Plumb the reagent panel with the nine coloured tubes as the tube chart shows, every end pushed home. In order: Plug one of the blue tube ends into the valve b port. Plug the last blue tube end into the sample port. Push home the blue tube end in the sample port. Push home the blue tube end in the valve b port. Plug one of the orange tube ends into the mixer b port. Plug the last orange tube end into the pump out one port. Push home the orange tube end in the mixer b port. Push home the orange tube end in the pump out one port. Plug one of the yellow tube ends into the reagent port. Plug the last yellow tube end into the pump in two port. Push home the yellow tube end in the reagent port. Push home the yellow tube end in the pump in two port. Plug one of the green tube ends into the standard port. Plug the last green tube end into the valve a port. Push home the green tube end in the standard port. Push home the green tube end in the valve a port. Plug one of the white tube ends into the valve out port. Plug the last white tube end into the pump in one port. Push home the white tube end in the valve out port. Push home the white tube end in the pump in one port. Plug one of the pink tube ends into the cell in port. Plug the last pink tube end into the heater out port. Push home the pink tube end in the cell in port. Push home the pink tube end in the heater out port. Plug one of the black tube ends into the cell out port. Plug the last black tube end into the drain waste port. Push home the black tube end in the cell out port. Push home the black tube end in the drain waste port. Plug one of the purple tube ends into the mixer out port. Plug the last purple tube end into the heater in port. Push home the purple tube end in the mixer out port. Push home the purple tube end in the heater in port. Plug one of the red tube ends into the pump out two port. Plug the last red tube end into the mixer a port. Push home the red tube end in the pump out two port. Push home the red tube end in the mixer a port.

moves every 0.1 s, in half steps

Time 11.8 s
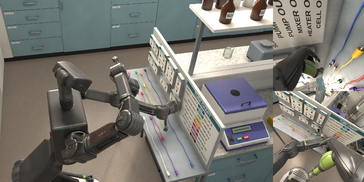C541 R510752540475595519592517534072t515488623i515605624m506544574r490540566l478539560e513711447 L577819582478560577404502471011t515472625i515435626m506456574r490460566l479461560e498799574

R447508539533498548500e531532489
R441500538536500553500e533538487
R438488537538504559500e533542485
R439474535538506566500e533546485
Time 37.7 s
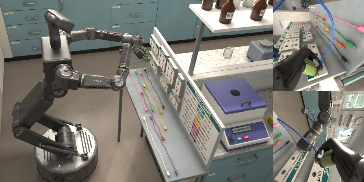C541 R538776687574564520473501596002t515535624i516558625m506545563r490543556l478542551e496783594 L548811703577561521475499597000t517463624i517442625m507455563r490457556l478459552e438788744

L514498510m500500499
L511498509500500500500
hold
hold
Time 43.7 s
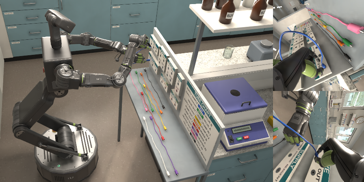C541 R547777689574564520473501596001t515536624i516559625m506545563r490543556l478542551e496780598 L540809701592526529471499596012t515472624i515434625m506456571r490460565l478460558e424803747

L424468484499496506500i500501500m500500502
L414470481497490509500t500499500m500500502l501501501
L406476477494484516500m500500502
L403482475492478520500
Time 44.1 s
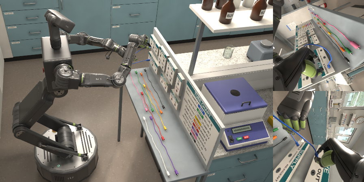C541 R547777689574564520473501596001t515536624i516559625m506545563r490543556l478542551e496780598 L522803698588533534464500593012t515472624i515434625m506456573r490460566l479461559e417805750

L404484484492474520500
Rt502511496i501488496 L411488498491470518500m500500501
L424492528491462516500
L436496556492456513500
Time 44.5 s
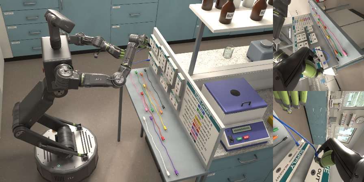C541 R547777689574564520473501596002t515536624i516559625m506545562r490543556l478542551e496780598 L503801699574546549445500583011t515472624i515434625m506456574r490460566l479461560e414806751

L444500575491452511500
L448500584491448508500
L451500587493448507500
L452498586493450507500
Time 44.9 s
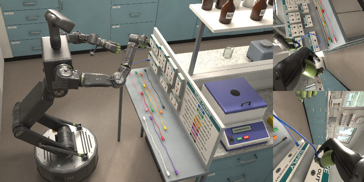C541 R547777689574564520473501596002t516536624i516559625m506545562r490543556l478542551e496780598 L492802715553553566421501562011t515472624i515434625m506456574r490460566l479461560e407804754

L460500576493456507500
L469500560495464506500
L482498534498478504500
hold
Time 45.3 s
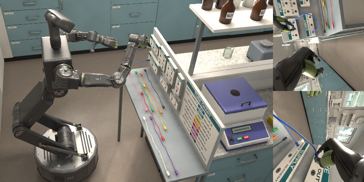C541 R547777689574564520473501596002t516535624i516559625m506545562r490543556l478542551e496780598 L483802731529559575407500536011t515472624i515435625m506456574r490460566l479461560e403802756

L499498498500498500500
hold
R499496498502498499500
R508496497504490495500
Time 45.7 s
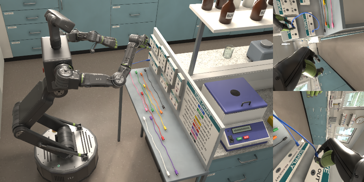C541 R547776689574564521472501596002t516535624i516559625m506545562r490543556l478542551e496780598 L483802731528559575406500535011t515472624i515434625m506456574r490460566l479461560e403802756

R517498496504484492500
R518498498503488493500
R512498499
R506498501500502500500
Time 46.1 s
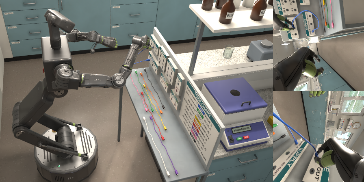C541 R551777690575561527465501594002t516535624i516559625m506545562r490543556l478542551e496781597 L483802731528559576406500535011t515472624i515434625m506456574r490460566l479461560e403802756

R504498499500506500500
hold
hold
hold
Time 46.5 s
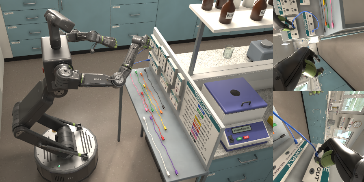C541 R551777690575561526467501594001t516536624i516559625m506545562r490543556l478542551e496780598 L483802731528559575406500535011t515472624i515434625m506456574r490460566l479461560e403802756

hold
hold
R506498498500504500500t501514495i503484494m500500501l501500501
R509498499500506500500t502525489i505474488r500500501
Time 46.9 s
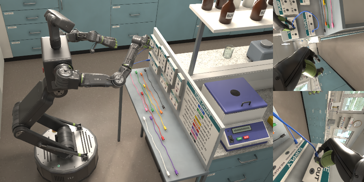C541 R551776690575561525468501595001t516536624i516559625m506545563r490543556l478542551e495780598 L483802731528559575406500535011t515472624i515434625m506456574r490460566l479461560e403802756

R511500498t504532484i507467482
R514502495t503533484
R517502496502498499500r500500499
R518500495l500500499
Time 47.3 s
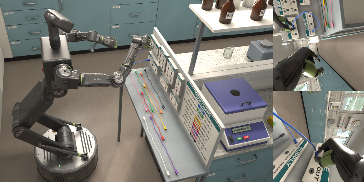C541 R552776690575561526468500595000t517537623i516559625m506545563r490543556l478542551e495780599 L483802731528559576406500535011t515472624i515434625m506456574r490460566l479461560e403802756

R515502494500500500500t503531484
hold
hold
hold
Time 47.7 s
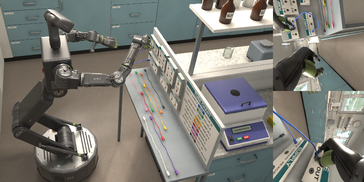C541 R552776690575561526467501594000t517537623i516559625m506545563r490543556l478542551e495780599 L483802731529559575406500535011t515472624i515434625m506456574r490460566l479461560e403802756

R507500495t500525489i505473487
R501498494t500510497i502489497
R498498494502500499500t500499500i500501500
R495498493502500496500t500497500i499503500
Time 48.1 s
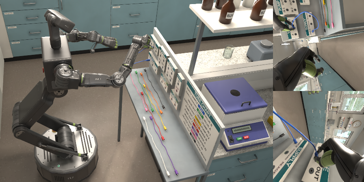C541 R552776690575560526467500594002t517536624i516561626m506545563r490543556l478542551e495780598 L483803731528559575406500535011t515472624i515434625m506456574r490460566l479461560e404802756

R490502492504502485500i499503500
R480504492507504475500t500498500
R472506490512504468500
R472506490512504465500i500499500
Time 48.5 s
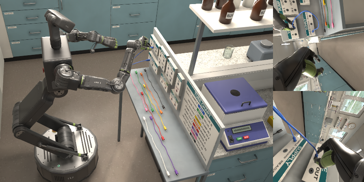C541 R548777689586543527470501595005t517534623i515563625m506545563r490543556l478542551e495787593 L483802731528559575406500535011t515472624i515434625m506456574r490460566l479461560e403802756

R474508491511504466500t500498500m500500502r500499502l500499501
R477504491510504469500t499497501i500501500m500499505r500499504l500498504
R487502495506502481500m500498507l501497504
Rt499498501m500500505r500499506l501498505
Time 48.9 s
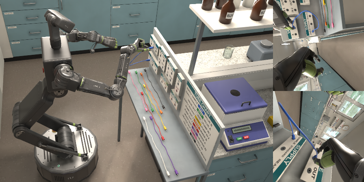C541 R545777688593525527472501596008t516531624i515564625m506543569r490541560l478539554e493796588 L483802731528559575406500535011t515472624i515434625m506456574r490460566l479461560e403802756

Rt499499500m500501504
R498498497m500500502r500500504
Rm500500502r500500502l500500502
R499498496t499505500i500495500m500499503r500499503l500500503
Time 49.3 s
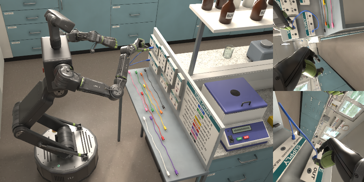C541 R545777688593525527472501596009t515530624i515564625m506544572r490541564l478539558e493797588 L483802731528559575406500535011t515472624i515434625m506456574r490460566l479461560e403802756

R505498497r500499502
R509500496i500495500
Rt500501500
Rt501505498i501494498m500500499r500500499l501500499
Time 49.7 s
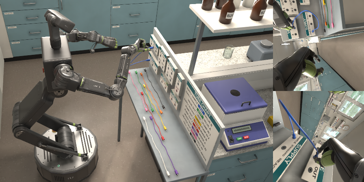C541 R546778688593526527472501596001t515535624i516559626m506543574r490540566l478539560e493796588 L483802731528559575406500535011t515472624i515434625m506456574r490460566l479461560e403802756

Rt500502500i500498500m500500501r500500501l501500500
R499496498t501503499i501496499m499500500r500501500
R503496501t500506499i501493498m500500498r500501498l500501498
R508496504t501510497i502489496m500500497r500500497l501500497
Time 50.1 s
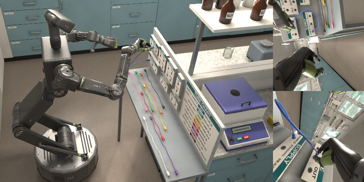C541 R547778688593526527472501596000t516538624i516555625m506543573r490541565l479539558e493796588 L483802731528559575406500535011t515472624i515434625m506456574r490460566l479461560e403802756

R512498504m500500497r500500497
R517500500m500500497r500500497l501500498
Rm500500497r500500497l500500498
R516502499m500500497l500500498
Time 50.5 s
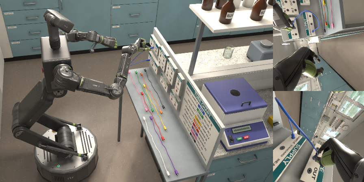C541 R547777689593525528471501596000t516538624i517554624m506544569r490540561l479539555e493795589 L482802731529559576406500535011t515472624i515434625m506456574r490460566l479461560e403802756

Rm500500497r500500497l500500498
hold
Rm500500497r500501497l500501498
hold
R515500497m500500497r500501498l500501498
hold
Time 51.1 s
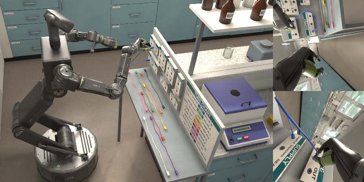C541 R547777689593525528471501596000t516537624i517554624m506544565r490541558l479540552e493795589 L482802731529559576406500535011t515472624i515434625m506456574r490460566l479461560e403802756

R521502498
R526502499m500501498r499501499l500501499
R529502500
R529504500
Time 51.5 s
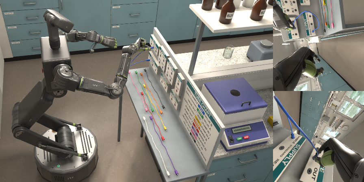C541 R547777690593525528471500596000t516537624i517553624m506545563r490542556l478541551e493795590 L482802731529559576406500535011t515472624i515434625m506456574r490460566l479461560e403802756

hold
R529506497
hold
hold
